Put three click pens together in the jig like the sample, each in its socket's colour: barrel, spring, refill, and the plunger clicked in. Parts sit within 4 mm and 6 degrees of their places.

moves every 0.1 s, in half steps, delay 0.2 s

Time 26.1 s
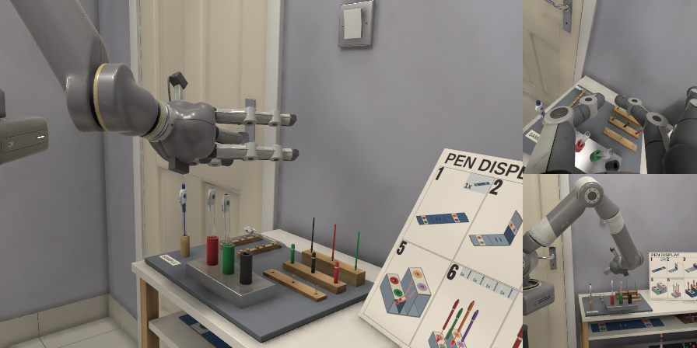C511 R490533457552544573585465461016t500479676i530624657m500519678r470624657e393427427

R531500570449466507500
R530500568448466506500
R528504564450466505500
R526512563450466505500
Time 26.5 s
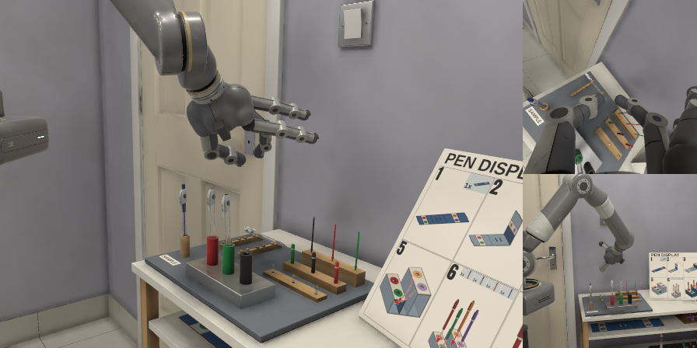C511 R496534472531573561592461499016t500479676i530624657m500519678r470624657e401420446

R523524558450466505500
R520538555454468505500
R515560548462474504500
R511580539469480503500
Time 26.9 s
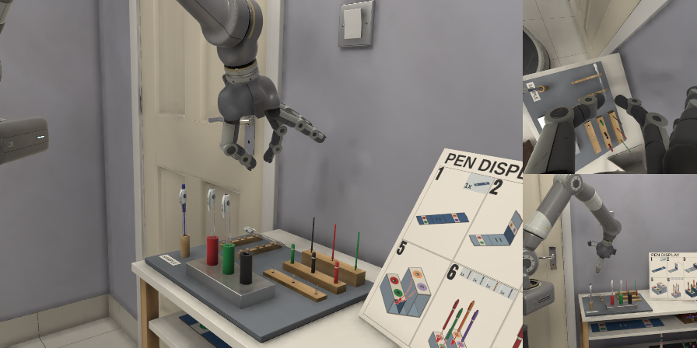C511 R501539484515592537589471536016t500479676i530624657m500519678r470624657e409420463

R506592528473484503500
R503594521475484502500
R500592520477484502500
R499586518478486501500
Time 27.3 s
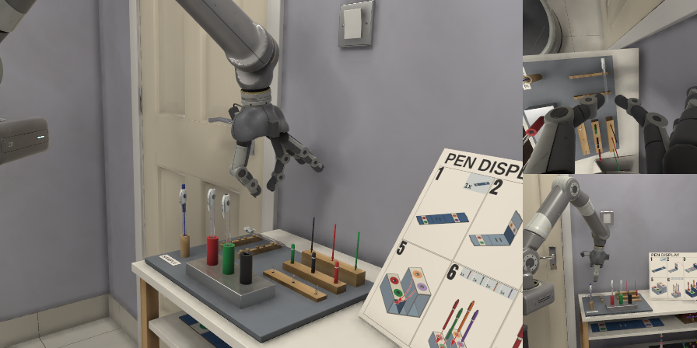C511 R503558491509598518583482553016t500479676i530624657m500519678r470624657e421428474

R499566512483490501500
R499542507489494500500
R499520503
R497508499497498499500
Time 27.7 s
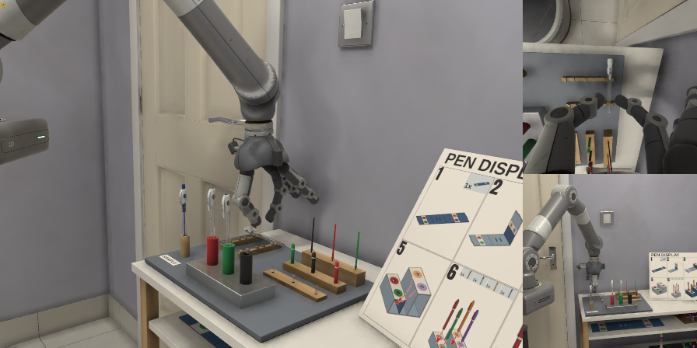C511 R503573494507600507578490562016t500479676i530624657m500519678r470624657e428435482

R498502501
hold
hold
hold
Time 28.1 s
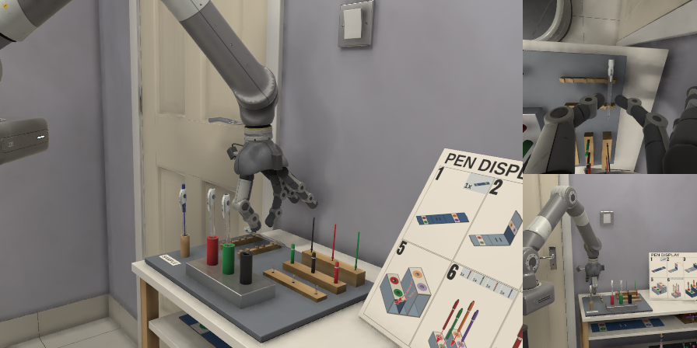C511 R503574494507600505578491562016t500479676i530624657m500519678r470624657e428435483

hold
R500512500
R501524502
R501528502
R501524502
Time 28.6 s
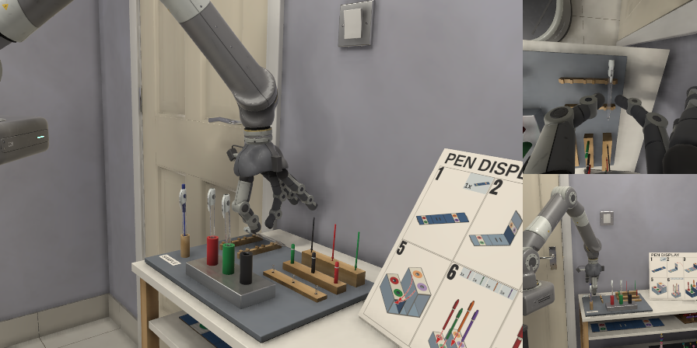C511 R503576494507600506578491562016t500479676i530624657m500519678r470624657e430437483

R501522502
R503518501
R500512500
hold
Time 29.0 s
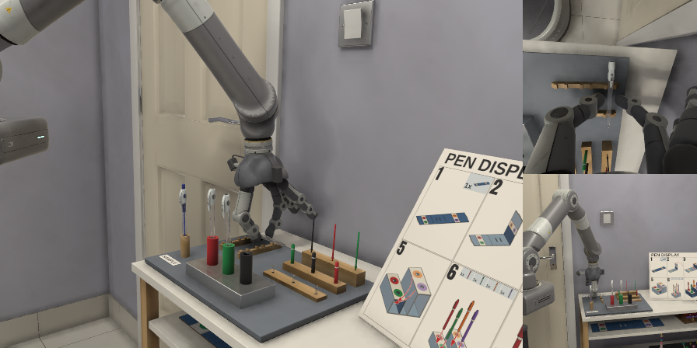C511 R504581494507600505578491562016t500479676i530624657m500519678r470624657e432440483

hold
hold
hold
Rt500505500m500495500
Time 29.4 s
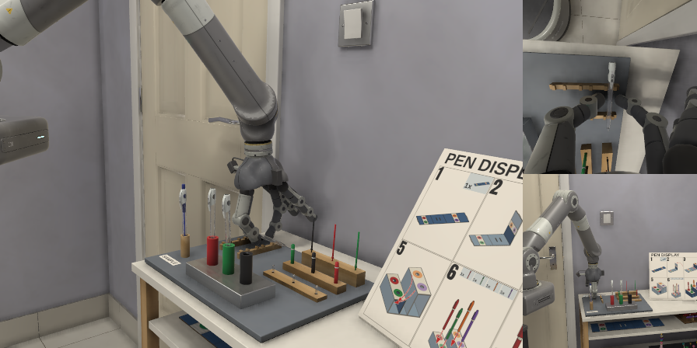C511 R503582494507600505578491562016t500479676i530624657m500519678r470624657e432440483

hold
Rt500505500m500495500
Rt500505500m500495500
Rt500505500m500495500
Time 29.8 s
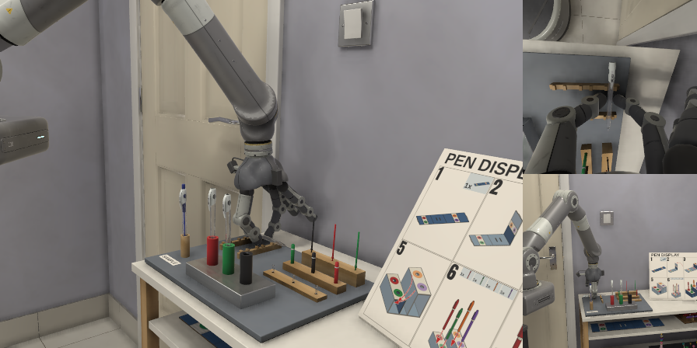C511 R503582494507600505578491562007t500483676i530624657m500514678r470624657e432440483

Rt500502499m500497499
Rt500504498i500495504m500493497r500495504
Ri500493506m500492496r500493506
Rt500506498i500492506m500491497r500492506
Ri500492506r500492506
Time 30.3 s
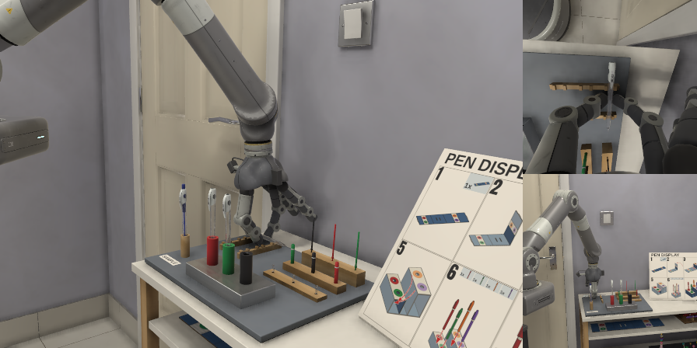C511 R503582494507600505578491562005t500485676i530622659m500513678r470622659e432440483

Ri500492506m500492497r500492506
Ri500492505r500492505
Ri500492505r500492505
R500492500i500492505r500492505
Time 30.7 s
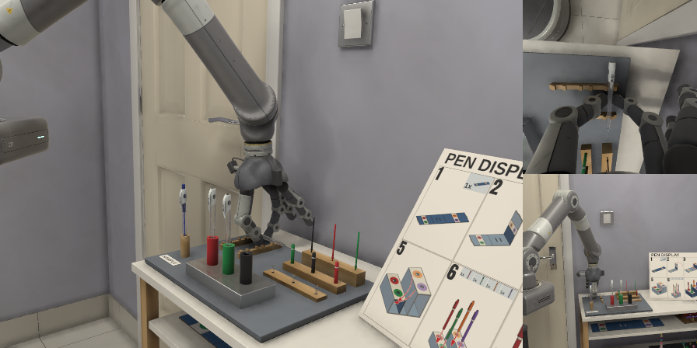C511 R503582494507600506578491562004t500485676i530612667m500513678r470612667e432440483

R500472500i500493504r500493504
R501452497503504501500i500494504r500494504
R499436494511510500500
R501422488522514499500
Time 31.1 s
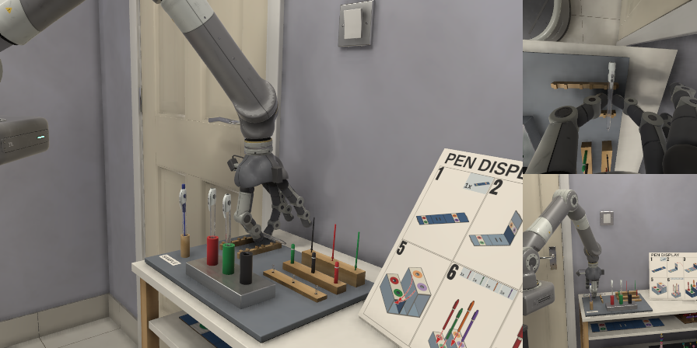C511 R504578494508600506578491562004t500485676i530603672m500513678r470603672e430437483

R501404482533522496500
R501394478540528496500
R499394472544530496500
R499402463547530497500e443470425
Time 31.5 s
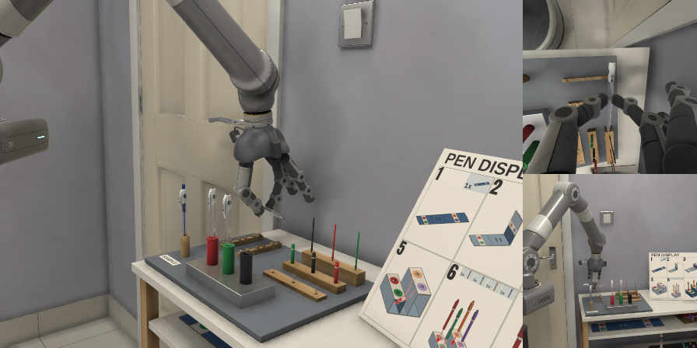C511 R504559492512597522585479548004t500485676i530600674m500513678r470600674e419427469

R494418448549532496500e447480425
R490436439552534494500e450492417
R486456430555536495500
R483472422555536495500
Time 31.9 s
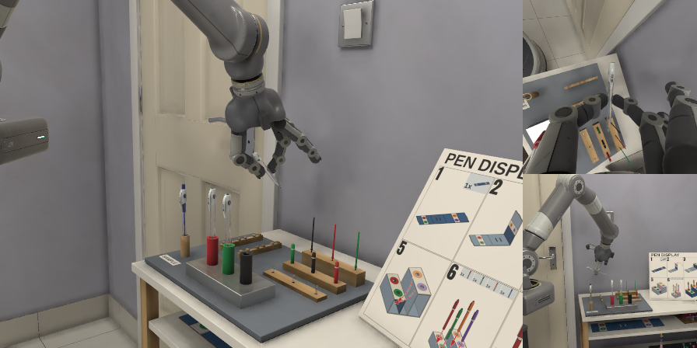C511 R503539484524584549592464517004t500485676i530600674m500513678r470600674e407421453

R482484414554536494500
R479492409554536494500
R478496407556536493500
R478498407556538493500
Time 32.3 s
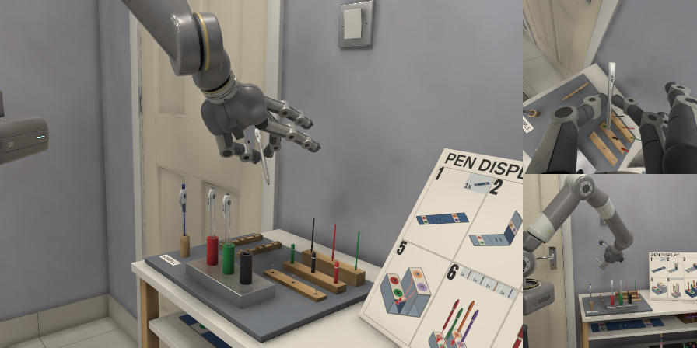C511 R500533467543559568589462477004t500485676i530600674m500513678r470600674e398426433

R477498408554538494500
R477498408554536494500
R477498409554536494500
R480504415552534494500
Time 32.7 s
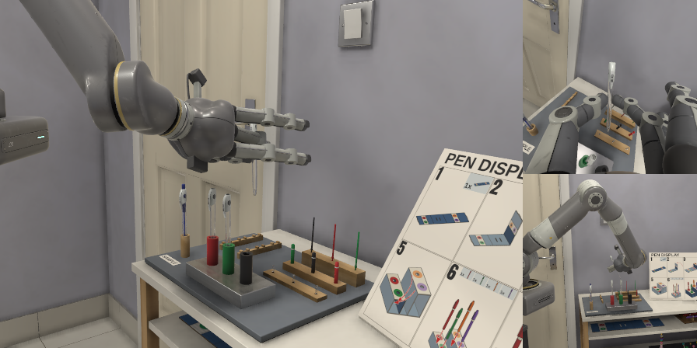C511 R495531447565528571576474441004t500485676i530600674m500513678r470600674e388438414

R485522430542530497500
R493542450531522497500
R502562475516512497500
R508572492
